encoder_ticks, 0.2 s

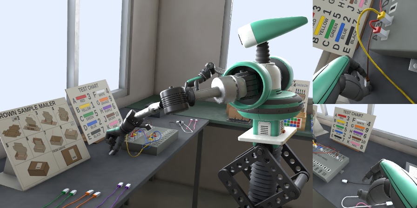R joints 51 64 -32 76 107 -72 -14, 542 -364 204, -17 47 -86, 93 36 1, 10, tips 15 29 124, 15 64 125, 6 44 74, -10 41 66, -22 39 60. L joints 81 52 -102 83 44 -31 28, 619 285 16, 18 26 -95, -89 45 -5, 9, tips 15 -30 124, 15 -65 125, 7 -43 74, -10 -40 66, -21 -39 60. Torso joints 261. Base. Camera -427 1721 635, 49 -85 -21, -86 -51 6
2629,2781,1679,2908,3266,1223,1892,10,15,29,124,15,64,125,6,44,74,-10,41,66,-22,39,60,2967,2643,890,2996,2552,1691,2371,9,15,-30,124,15,-65,125,7,-43,74,-10,-40,66,-21,-39,60,261,0,0,2048

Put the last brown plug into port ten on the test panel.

2629,2781,1679,2908,3266,1223,1892,10,15,29,124,15,64,125,6,44,74,-10,41,66,-21,39,60,2967,2642,890,2996,2551,1690,2372,5,15,-35,124,15,-61,125,7,-43,74,-10,-40,66,-21,-39,59,261,0,0,2048
